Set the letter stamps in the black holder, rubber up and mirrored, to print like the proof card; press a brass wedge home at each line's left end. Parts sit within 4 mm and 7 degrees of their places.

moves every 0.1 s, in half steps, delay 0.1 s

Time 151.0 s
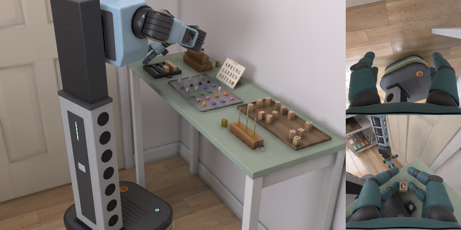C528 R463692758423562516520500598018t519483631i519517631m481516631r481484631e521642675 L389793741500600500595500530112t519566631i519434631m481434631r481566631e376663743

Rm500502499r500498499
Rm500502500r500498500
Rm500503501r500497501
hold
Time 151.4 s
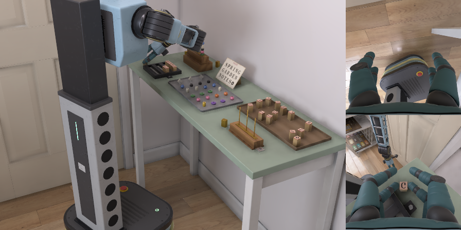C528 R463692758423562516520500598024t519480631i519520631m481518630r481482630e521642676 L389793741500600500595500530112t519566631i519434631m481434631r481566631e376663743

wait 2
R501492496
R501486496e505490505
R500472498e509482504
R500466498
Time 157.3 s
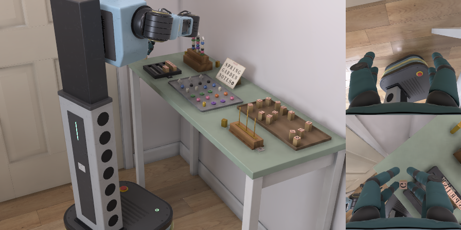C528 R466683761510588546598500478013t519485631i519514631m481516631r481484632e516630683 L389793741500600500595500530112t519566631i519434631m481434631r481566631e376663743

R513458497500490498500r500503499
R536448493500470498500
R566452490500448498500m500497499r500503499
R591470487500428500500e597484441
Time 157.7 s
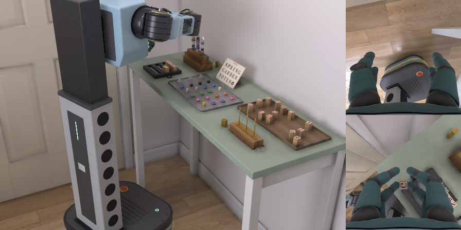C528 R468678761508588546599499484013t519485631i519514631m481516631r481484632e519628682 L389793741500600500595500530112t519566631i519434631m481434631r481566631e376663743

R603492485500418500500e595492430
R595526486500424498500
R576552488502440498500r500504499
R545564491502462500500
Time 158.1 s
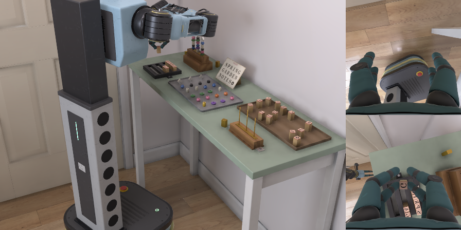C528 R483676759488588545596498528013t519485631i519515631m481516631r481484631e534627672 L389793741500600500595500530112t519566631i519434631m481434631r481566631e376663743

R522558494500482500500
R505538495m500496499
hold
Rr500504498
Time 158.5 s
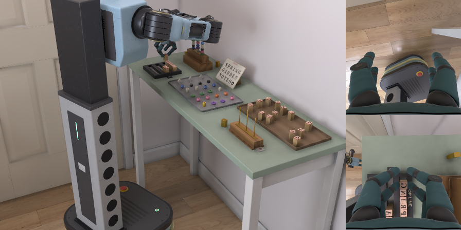C528 R489686758481588543590498543013t519485631i519515631m481516631r481485631e537632668 L389793741500600500595500530112t519566631i519434631m481434631r481566631e376663743

hold
hold
hold
hold
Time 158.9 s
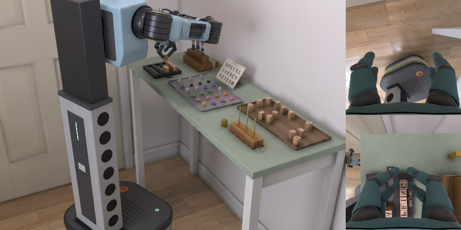C528 R489686758481588543590498543013t519485631i519515631m481516631r481485631e537632667 L389793741500600500595500530112t519566631i519434631m481434631r481566631e377663743

R501504496500500502500m500495498
R501510494500498502500
R501516494
R501516494r500504499
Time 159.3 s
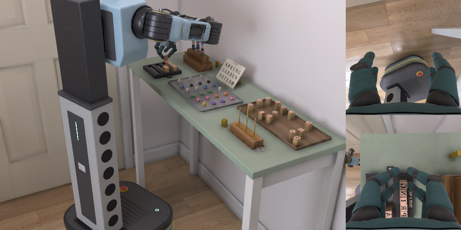C528 R489688758480588543590499544013t519485631i519515631m481515631r481485631e537632667 L389793741500600500595500530112t519566631i519434631m481434631r481566631e377663743

R502514492
R502512490
R502510490
R504506491
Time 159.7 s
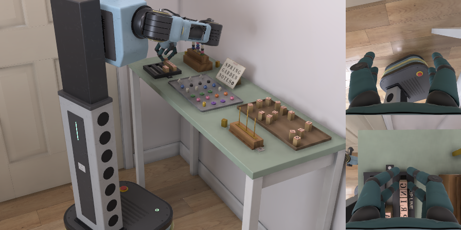C528 R489690757480588543590499544013t519485631i519515631m481515631r481484631e537634666 L389793741500600500595500530112t519566631i519434631m481434631r481566631e377663743

R504506493m500496499r500505499
R501506494
hold
hold
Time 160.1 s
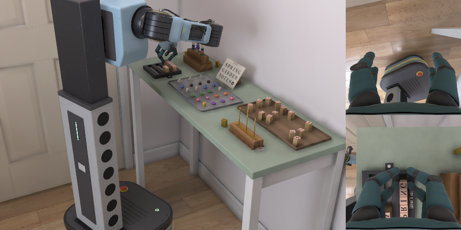C528 R490692756480588543590499544013t519485631i519515631m481515631r481484631e537635666 L389793741500600500595500530112t519566631i519434631m481434631r481566631e377663743

R500500498
hold
Rm500495499r500505498
hold
Rt500498500i500502500m500497499r500503498
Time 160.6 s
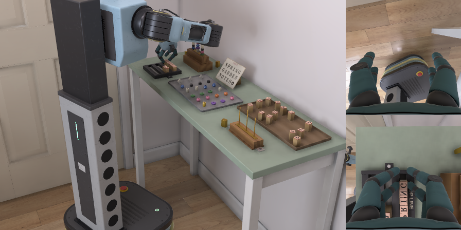C528 R490692756480588543590499544013t519485631i519515631m481515631r481485631e537635666 L389793741500600500595500530112t519566631i519434631m481434631r481566631e377663743

hold
hold
Rm500498499r500503499
Rt500496500i500504500m500501499r500499499
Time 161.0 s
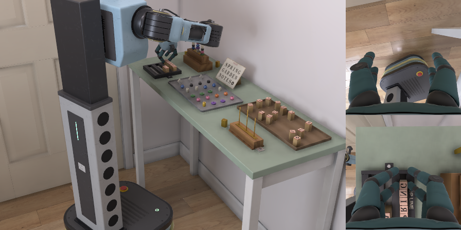C528 R490692756480588543590499544017t519483631i519516631m481516631r481484631e537635666 L389793741500600500595500530112t519566631i519434631m481434631r481566631e377663743

Rm500502499r500498500
Rt500497500m500502499r500497500
Rm500503500
Rr500497501
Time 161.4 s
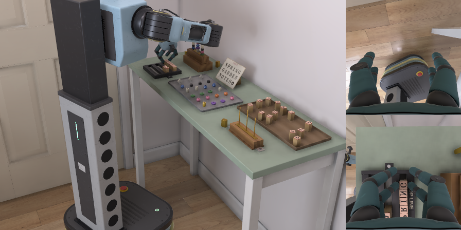C528 R490692756480588543590499544024t519480631i519520631m481518630r481482630e537635666 L389793741500600500595500530112t519566631i519434631m481434631r481566631e377663743

hold
R500494498
R501476496
R504454491e513476497
R523438468498498500500e532466476
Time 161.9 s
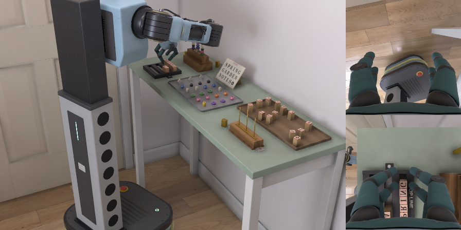C528 R490690756480588543590499544024t519480631i519520631m481519631r481480631e537634666 L389793741500600500595500530112t519566631i519434631m481434631r481566631e377663743

R548434441496498499500e549462451
R573448409494496499500e565468418
R592468387491496496500
R601488374489494496500
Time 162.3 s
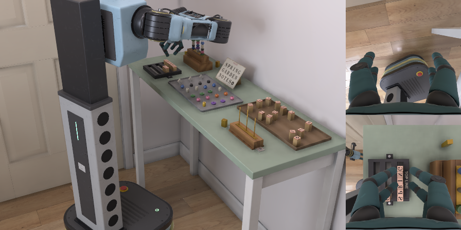C528 R498680746480589541589499545024t519480631i519520631m481519631r481480631e545629658 L389793741500600500595500530112t519566631i519434631m481434631r481566631e377663743

R604496371489494496500
R604500369489494496500
R604502369489494496500e529476365
R604502369487494495500
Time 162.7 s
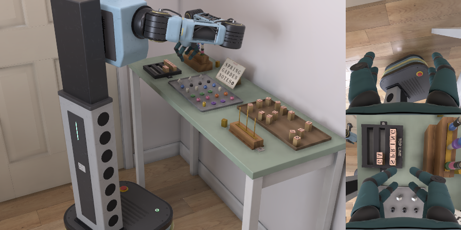C528 R516679724482592536588499548024t519480631i519520631m481519631r481480631e554626637 L389793741500600500595500530112t519566631i519434631m481434631r481566631e376663743

R606502369487494495500
R604502369487494495500
R604502369489494496500
R604502369489494496500
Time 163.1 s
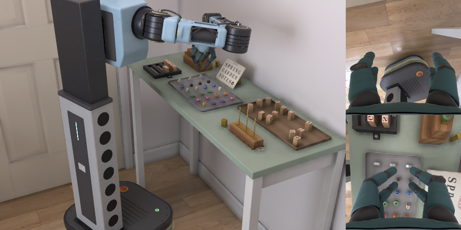C528 R534679702484594530586499551024t519480631i519520631m481519631r481480631e556622613 L389793741500600500595500530112t519566631i519434631m481434631r481566631e376663743

R604502369489494494500
R604502369489494494500
R604502369489494494500
R604502369489494494500
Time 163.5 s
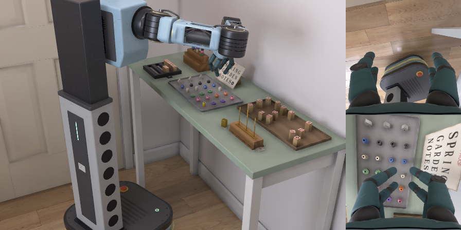C528 R552680680486596524584499554024t519480631i519520631m481519631r481480631e551618593 L389793741500600500595500530112t519566631i519434631m481434631r481566631e376663743

R604502369489494494500
R604502369487494493500
R604500369489494494500
R604500369489494494500
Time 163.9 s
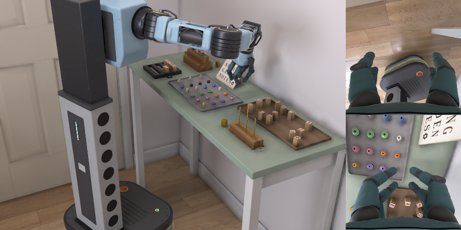C528 R570680658488598518582499557024t519480631i519520631m481519631r481480631e543615581 L389793741500600500595500530112t519566631i519434631m481434631r481566631e376663743

R604500369489494494500
R604502369489494494500
R604502369489496494500
R602502369490496492500
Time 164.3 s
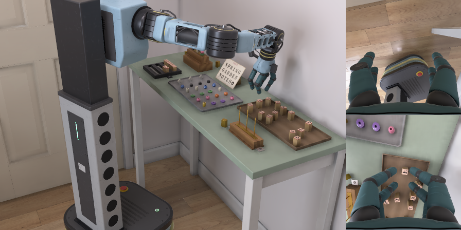C528 R588680636490599513580500560024t519480631i519520631m481519631r481480631e540613576 L389793741500600500595500530112t519566631i519434631m481434631r481566631e376663743

R602500369490494492500
R602502369488494491500
R602504371490494492500
R591516381490496492500
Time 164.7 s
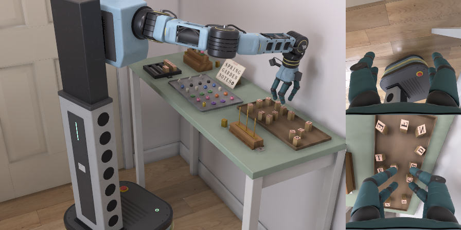C528 R606681614494599508578500562024t519480631i519520631m481519631r481480631e540613577 L389793741500600500595500530112t519566631i519434631m481434631r481566631e376663743

R579526398491496492500
R552538427
R530542457495498495500e520514529
R512532480e511504515
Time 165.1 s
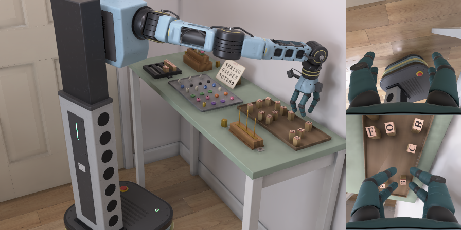C528 R619686598496600505577500564024t519480631i519520631m481519631r481480631e545617584 L389793741500600500595500530112t519566631i519434631m481434631r481566631e376663743

R504516493
hold
hold
hold
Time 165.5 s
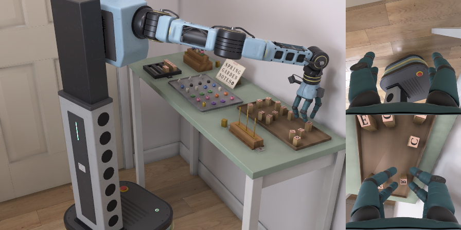C528 R620689597497600503577500564024t519480631i519520631m481519631r481480631e547617586 L389793741500600500595500530112t519566631i519434631m481434631r481566631e377663743

hold
hold
R496498501
hold
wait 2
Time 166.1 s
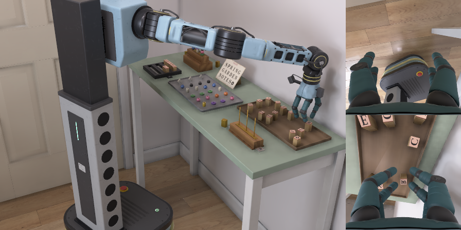C528 R619689597498600503577500564024t519480631i519520631m481519631r481480631e547617586 L389793741500600500595500530112t519566631i519434631m481434631r481566631e377663743

R498504500498500500500
R498510500
R498518500
R498522500
R498522500
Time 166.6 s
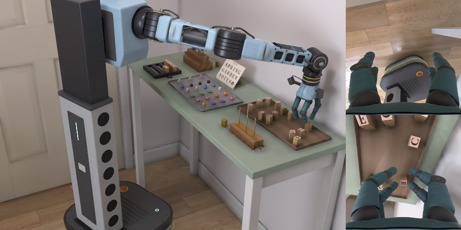C528 R620691597498600502577500564024t519480631i519520631m481519631r481480631e547618587 L389793741500600500595500530112t519566631i519434631m481434631r481566631e377663743

R498516498
R498510500
hold
hold
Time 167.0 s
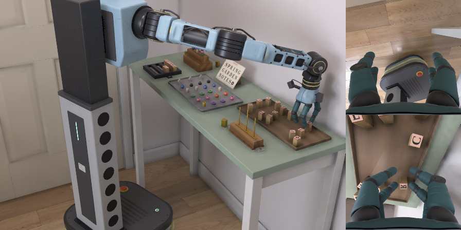C528 R620694597498600502577500564024t519480631i519520631m481519631r481480631e547619588 L389793741500600500595500530112t519566631i519434631m481434631r481566631e377663743

Rt500505500i500495500m500496501r500505500
hold
Rt500501500i500499500m500499500r500502500
Rt500506498i500491497m500491497r500510497
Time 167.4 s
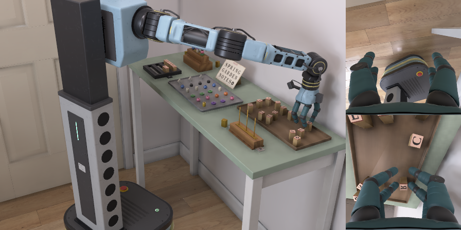C528 R620694597498600502577500564018t519483631i519517631m481517631r481483631e547619588 L389793741500600500595500530112t519566631i519434631m481434631r481566631e377663743

R498496500t500501500i500499500m500498500r500501500
R498490500i500499500r500501500
R498480500
R496466499
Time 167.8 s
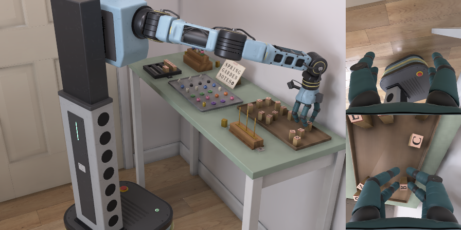C528 R620694597498600502577500564012t519485631i519514630m481516631r481484631e547619588 L389793741500600500595500530112t519566631i519434631m481434631r481566631e377663743

R496454499m500498499
R498450500
R498456500m500497499
R498470500r500502499
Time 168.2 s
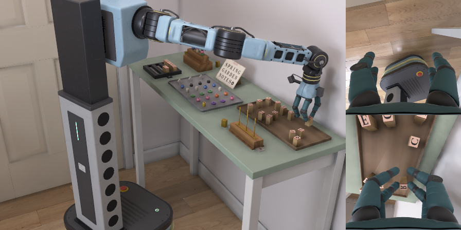C528 R620688597498600502577500564014t519485631i519515631m481516631r481484631e546617585 L389793741500600500595500530112t519566631i519434631m481434631r481566631e377663743

hold
hold
hold
R492478507m500497499
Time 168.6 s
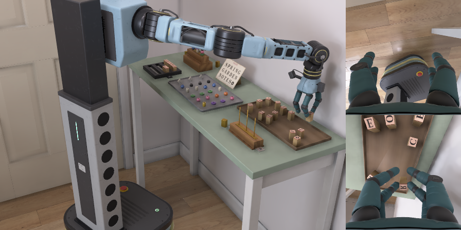C528 R620684597498600502577500564014t519485631i519515631m481516631r481484631e546616585 L389793741500600500595500530112t519566631i519434631m481434631r481566631e377663743

R482460517r500503499
R460452543500502500500
R434458568
R412472594500504500500
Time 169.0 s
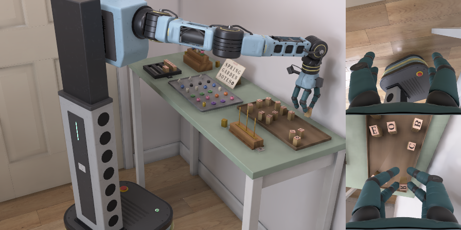C528 R617679600498600502577500564014t519485631i519515631m481516631r481484631e544615582 L389793741500600500595500530112t519566631i519434631m481434631r481566631e377663743

R397484607500506500500
R389492615
R386498619502506502500r500504499
R388498619503506503500m500496499e495502493
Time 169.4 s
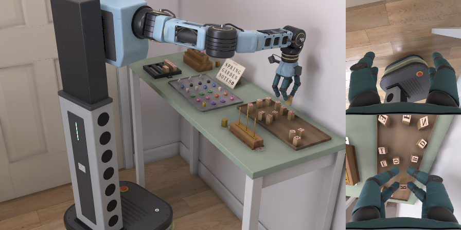C528 R602676617499600501578500562014t519485631i519515631m481516631r481484631e538612575 L389793741500600500595500530112t519566631i519434631m481434631r481566631e377663743

R388500619503506503500e507506506
R386500619502506502500e515508516
R386500619502506502500e525510528
R386500621502506502500
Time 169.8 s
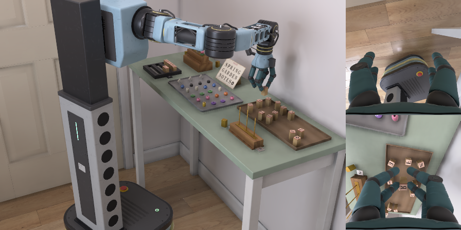C528 R583676637499600502581500559014t519485631i519515631m481515631r481484631e538612575 L389793741500600500595500530112t519566631i519434631m481434631r481566631e376663743

R388498621
R388498619502504502500r500504499
R388500619502506502500m500496498e554516581
R386500619502506502500
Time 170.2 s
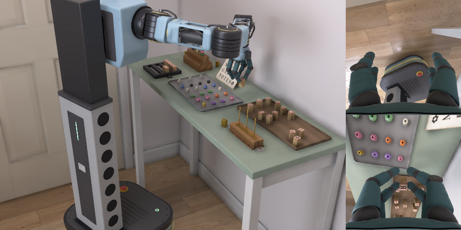C528 R564676657499600501582500557014t519485631i519515631m481515631r481484631e545615583 L389793741500600500595500530112t519566631i519434631m481434631r481566631e376663743

R386500619502506502500
R386500619502506502500r500505499
R386500619502506500500m500496499
R388498619502506500500
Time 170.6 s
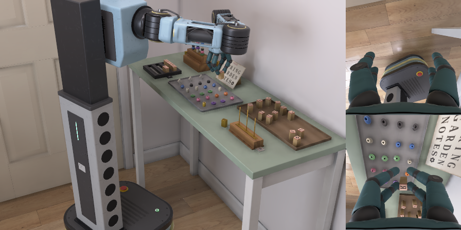C528 R545676678498600501584501554014t519485631i519515631m481515631r481484631e554618601 L389793741500600500595500530112t519566631i519434631m481434631r481566631e377663743

R386498619e512514652
R386498619502504502500
R386500619502506500500
R386500619502506500500
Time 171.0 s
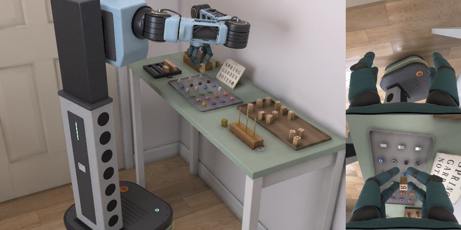C528 R527676698499600501586501551014t519485631i519515631m481516631r481485631e556621627 L389793741500600500595500530112t519566631i519434631m481434631r481566631e376663743

R389500617502506500500m500495499
R387500617502506500500e436504644
R387500617r500505498e424498635
R389506617502506500500
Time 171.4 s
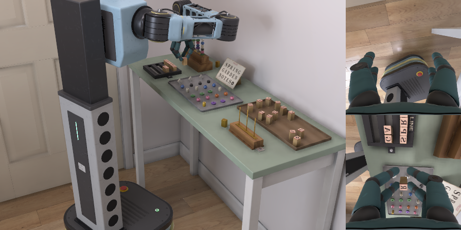C528 R508676719499600501588501548014t519485631i519515631m481516631r481485632e549623653 L389793741500600500595500530112t519566631i519434631m481434631r481566631e376663743

R392514612
R408534597504504501500
R427554574504504501500
R456562544m500494498r500504498
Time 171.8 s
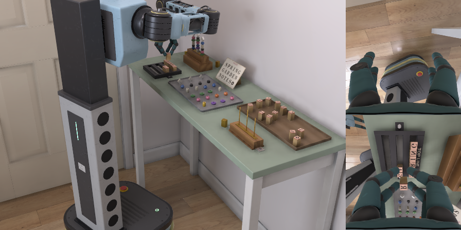C528 R490678738499600500589501545014t519485631i519515631m481516631r481485631e533624674 L389793741500600500595500530112t519566631i519434631m481434631r481566631e377663743

R479556520
R493538503
hold
hold
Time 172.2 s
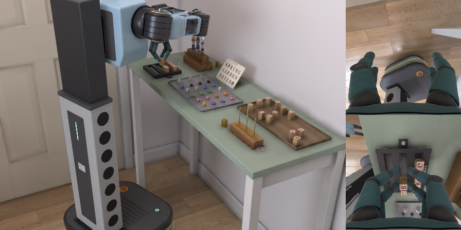C528 R484688744499600501590501544014t519485631i519515631m481515631r481485631e525628678 L389793741500600500595500530112t519566631i519434631m481434631r481566631e376663743

hold
R500500498
Rr500505499
hold
R501500496
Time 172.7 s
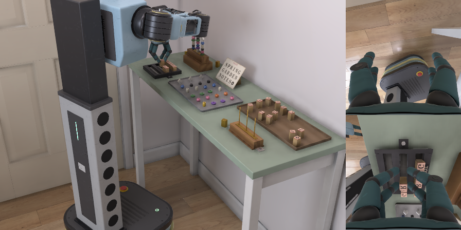C528 R484688744498600502590501544014t519485631i519515631m481515631r481485631e525629678 L389793741500600500595500530112t519566631i519434631m481434631r481566631e376663743

R503500495
hold
Rr500506498
hold
